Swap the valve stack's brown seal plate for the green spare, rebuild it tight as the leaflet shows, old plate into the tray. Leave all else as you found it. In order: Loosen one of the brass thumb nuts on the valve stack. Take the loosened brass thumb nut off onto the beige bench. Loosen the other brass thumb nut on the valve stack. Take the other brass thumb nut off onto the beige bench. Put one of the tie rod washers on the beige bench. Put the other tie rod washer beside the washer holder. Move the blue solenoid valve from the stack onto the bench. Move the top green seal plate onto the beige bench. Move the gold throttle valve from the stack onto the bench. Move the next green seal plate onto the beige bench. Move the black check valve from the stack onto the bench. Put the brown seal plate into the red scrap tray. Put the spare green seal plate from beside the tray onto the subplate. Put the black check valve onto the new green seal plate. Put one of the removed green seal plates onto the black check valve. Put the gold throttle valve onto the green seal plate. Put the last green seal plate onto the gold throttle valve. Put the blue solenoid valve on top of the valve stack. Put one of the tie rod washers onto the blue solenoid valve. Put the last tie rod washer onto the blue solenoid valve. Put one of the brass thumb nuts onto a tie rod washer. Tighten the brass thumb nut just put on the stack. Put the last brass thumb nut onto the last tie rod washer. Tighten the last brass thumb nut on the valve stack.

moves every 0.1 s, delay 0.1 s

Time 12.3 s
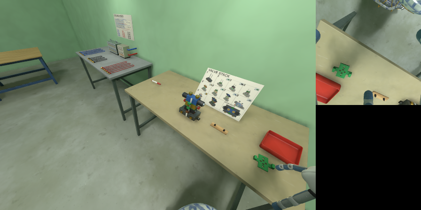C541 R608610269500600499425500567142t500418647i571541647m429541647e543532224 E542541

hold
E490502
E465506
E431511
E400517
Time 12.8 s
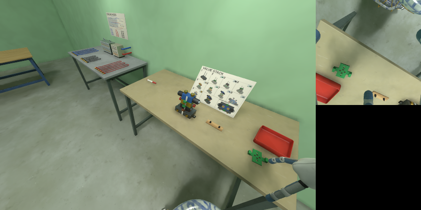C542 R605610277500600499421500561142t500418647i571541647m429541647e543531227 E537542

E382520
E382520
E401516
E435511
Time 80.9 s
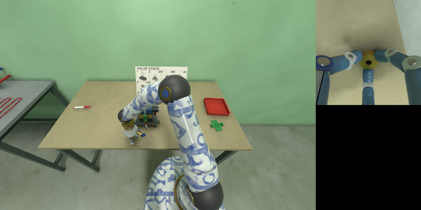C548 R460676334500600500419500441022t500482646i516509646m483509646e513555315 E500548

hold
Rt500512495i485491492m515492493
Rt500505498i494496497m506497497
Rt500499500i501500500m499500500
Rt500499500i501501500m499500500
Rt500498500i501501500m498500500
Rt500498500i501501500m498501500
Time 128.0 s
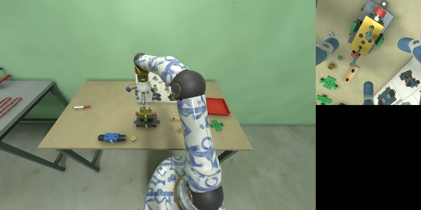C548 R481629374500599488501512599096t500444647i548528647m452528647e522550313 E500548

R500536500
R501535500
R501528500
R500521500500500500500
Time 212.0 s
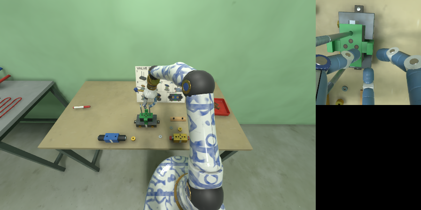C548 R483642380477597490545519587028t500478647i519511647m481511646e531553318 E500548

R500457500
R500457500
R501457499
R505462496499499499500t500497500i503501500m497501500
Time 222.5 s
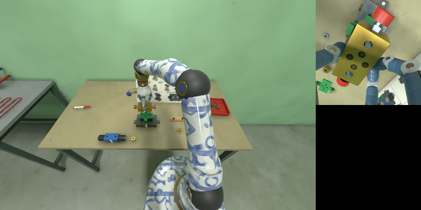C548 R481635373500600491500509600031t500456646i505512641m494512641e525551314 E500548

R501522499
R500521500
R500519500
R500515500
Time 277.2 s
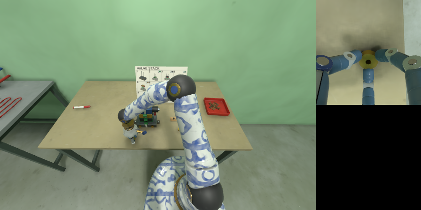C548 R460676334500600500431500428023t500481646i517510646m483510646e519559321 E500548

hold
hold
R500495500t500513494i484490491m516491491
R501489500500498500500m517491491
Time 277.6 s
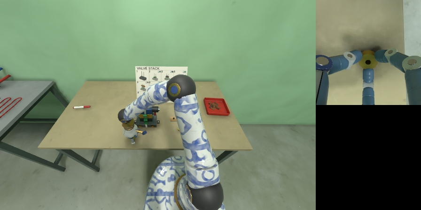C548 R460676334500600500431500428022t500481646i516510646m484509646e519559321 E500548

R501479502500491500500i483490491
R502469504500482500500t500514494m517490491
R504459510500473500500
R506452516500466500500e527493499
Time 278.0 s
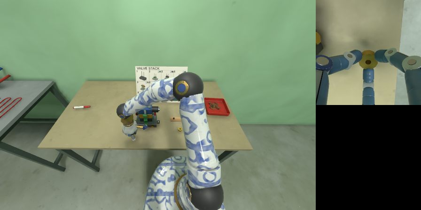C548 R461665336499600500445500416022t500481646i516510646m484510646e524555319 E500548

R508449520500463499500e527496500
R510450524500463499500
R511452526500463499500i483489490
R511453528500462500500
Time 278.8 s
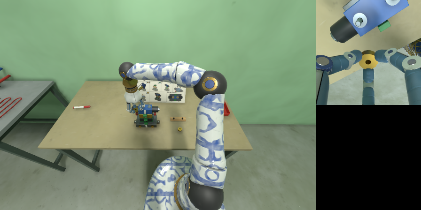C548 R469624358500600500550500413022t500481646i516510646m484509646e541555320 E500548

R512489529500473500500
R507504518500482500500
R503507509501491499500
hold
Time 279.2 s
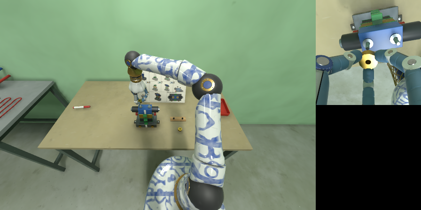C548 R474621369500600499577500436022t500481646i516510646m484509646e542560325 E500548

hold
R500500500
R500501500
R499505500
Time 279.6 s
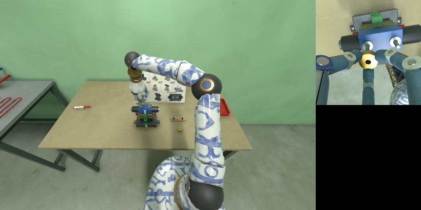C548 R474621369500600500577500436022t500481646i516510646m484509646e542561325 E500548

R499509501500500501500
R499510501
R500508500
R500506500e502505504
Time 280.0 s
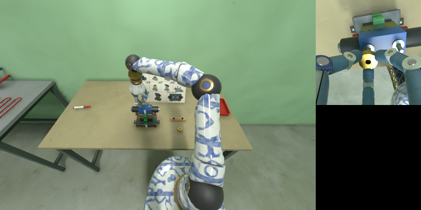C548 R473625369500600500577500436022t500481646i516510646m484509646e542562326 E500548

R500505500
hold
R500501500
hold
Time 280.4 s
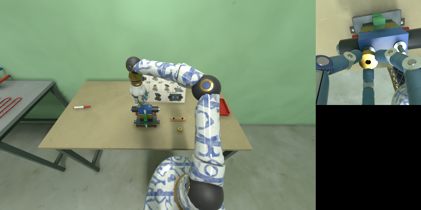C548 R473627369500600500577500436022t500481646i516510646m484510646e543563327 E500548

hold
R500503500
R500506500
R501508500
R501507500
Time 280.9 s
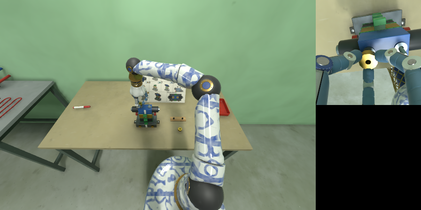C548 R473628369500600500577500436022t500481646i516510646m484510646e543564328 E500548

R500504500
Rt500514493i484488491
hold
hold
R500501501500522500500
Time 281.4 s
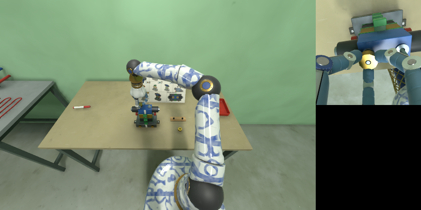C548 R473630369499600500577500436022t500481646i516510646m484510646e543564328 E500548

R500501501499545500500
R500501501499553500500
R500501501500554500500
R501501501500554500500e493490492
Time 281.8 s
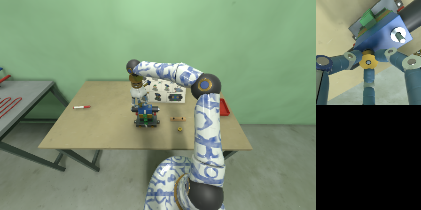C548 R473630369499600500526500404022t500481646i517509646m484510646e541560325 E500548

R501501501499554500500
R501501501499554500500
R501501501499554500500i483489490m515488491
R501501501499553500500
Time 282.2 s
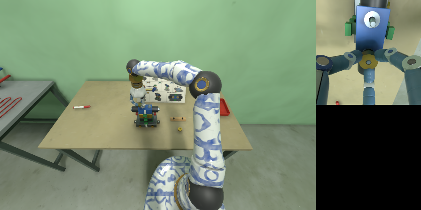C548 R473630369499600500449500414022t500482646i517509646m484511646e538556321 E500548

R501501500500553500500
R500501500500554500500
R500501500499554500500e491494494
R501501501499554500500
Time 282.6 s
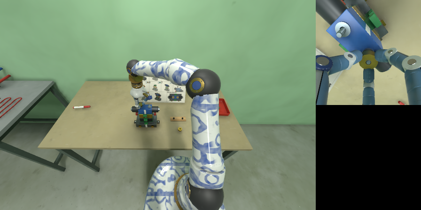C548 R473630369499600500403499477022t500481646i517509646m484510646e534551317 E500548

R501501501499554500500
R500501500499553500500
R500501500499553500500
R500500500500554500500
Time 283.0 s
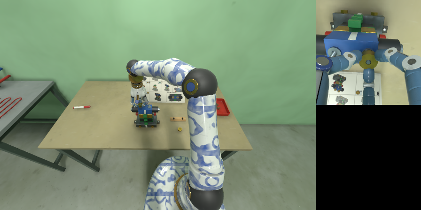C548 R473630369499600500415500553022t500481646i517509646m484510646e530549314 E500548

R500500500500554500500i482490490m515488491
R500501500499553500500
R500501500499553500500e494498496
R500500501500553500500
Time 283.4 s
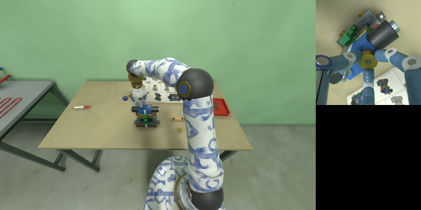C548 R474630369500600499480500598022t500481646i517509646m484510646e525547310 E500548

R500500501500553500500
R500500500500553500500
R500500500500553501500
R500500500500553501500
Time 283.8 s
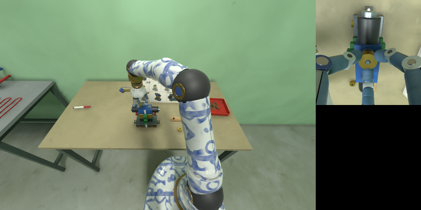C548 R474630369500600500556500583022t500481646i516509646m484509646e522546308 E500548

R500500500499553500500
R500500501499553500500
R500500501500553500500
R500500501500553500500t500515493i484490491
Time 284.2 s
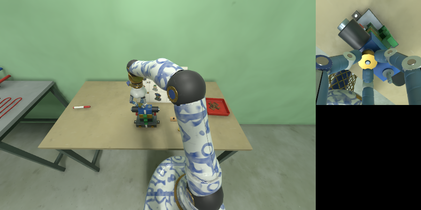C548 R474630369499600499598501518022t500481646i516509646m483509646e518545305 E500548

R500500501500553500500
R500500501500554500500
R500500501499552500500e495501497
R500500501499541500500
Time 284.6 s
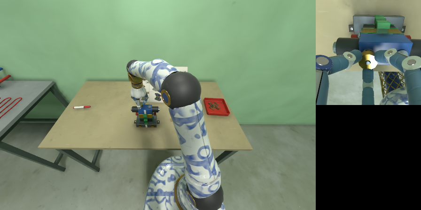C548 R474630369499600500582500442022t500481646i516510646m483509646e514545303 E500548

R500501501500529500500e483501491
R500502501500524500500e464504482
R500502501500523499500e453510478
R500500501500518499500e461511481
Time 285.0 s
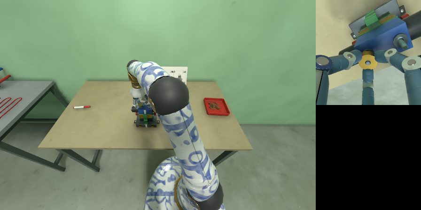C548 R474631369499600499548500412022t500481646i516510646m483509646e507545299 E500548

R500500501501509500500i485488491
hold
R500500501
hold
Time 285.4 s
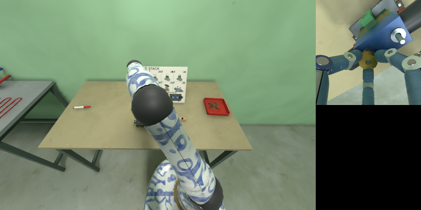C548 R474630369499600500536500407022t500481646i516510646m483509646e497548294 E500548

Rt500507497i492494496m509494496
Rt500499500i499500500m500499500
Ri501500500m499500500
R500501501t500498500i501500500m499500500
R500501501500487500500t500498500i501500500m499500500
R500501500500466499500t500497500i502501500m498501500
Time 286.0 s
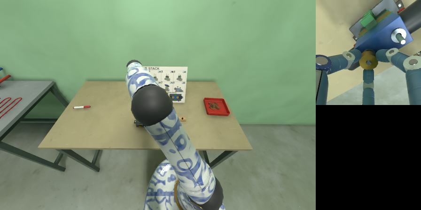C548 R474630370499600500538500408026t500479646i518512647m481511647e497548294 E500548

R501500500500452499500t500495500i505502499m495503499
R500500500501447500500i505502500m495503500
R500500500501447500500m497502500
R500500500500447500500t500498501
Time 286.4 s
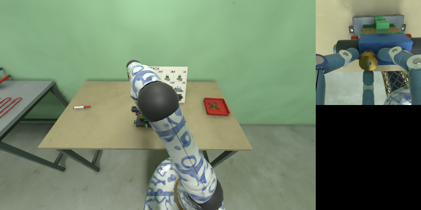C548 R474631369500600500589500454036t500475646i522513646m477513646e501547295 E500548

R500500500500447500500
R501500500501447500500e507498503
R501499500501447500500
R500499500500447500500
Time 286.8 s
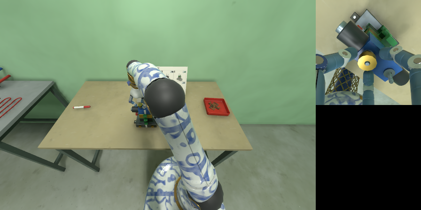C548 R474631369500600500595500532038t500473647i523514647m477514646e504546297 E500548

R500500500500447500500
R500500500500447500500
R500500500501447500500
R500500500501447500500
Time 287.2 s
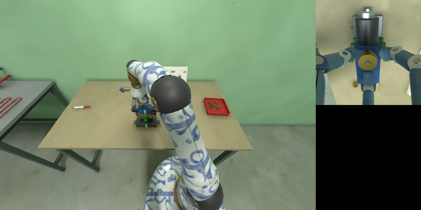C548 R474631370500600500544500590038t500473647i523514647m477514646e508545299 E500548

R500500500500446500500
R500500500500447500500
R500500500501447500500
R500500500501447500500
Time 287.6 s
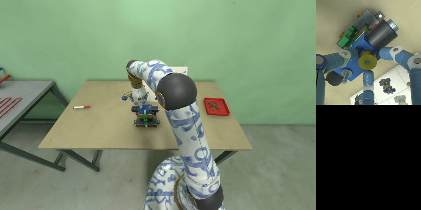C548 R474631369499600500466500594038t500473647i523514647m477514646e512545301 E500548

R500500500500447499500
R500500500500447499500
R500500500501447500500
R501499500501447500500
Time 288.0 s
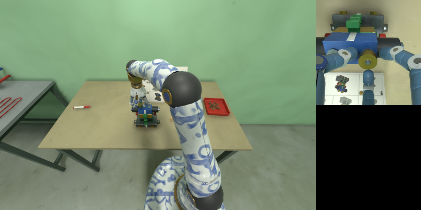C548 R474631370500600500409500541038t500473647i523514647m477514646e515545303 E500548

R500499500500447500500
R500500500500447500500
R500500500501447500500
R500500499501447500500
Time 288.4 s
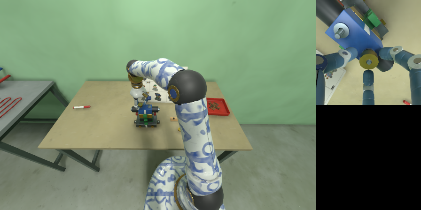C548 R474631370499600500407499463038t500473647i523514647m477514646e519545306 E500548

R500500500501447500500e505501504
R501500500500447500500
R500500499501447500500
R501500500501447500500
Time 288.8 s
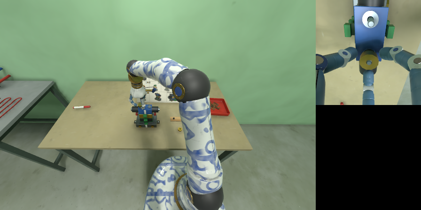C548 R474631370499600500461499408038t500473647i523514647m477514646e522546308 E500548

R500500500501447499500
R500500500501447500500
R500500500500452500500
R500500500500462500500
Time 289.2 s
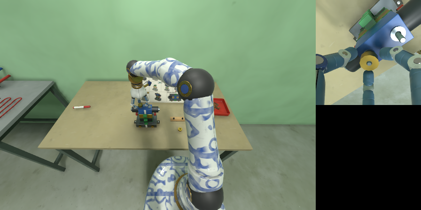C548 R473631369499600500538500408038t500473647i523514647m477514646e526547310 E500548

R500501499500470500500e520512517
R500501498500472500500t500502500i499499500e537526533
R502499502500481500500t500506500i496497500m504498500e533527530
R501498502500492501500
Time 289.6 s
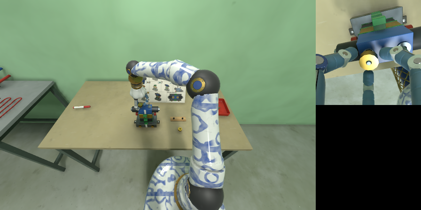C548 R473631369500600500575500434037t500474647i523513647m477514646e534553318 E500548

R499500499500499500500t500506500i496497500m504498500
R499500499500501500500t500506500i496498500m504498500
Rt500503500i496498500m504498500
Rt500500499i496498500m504498500
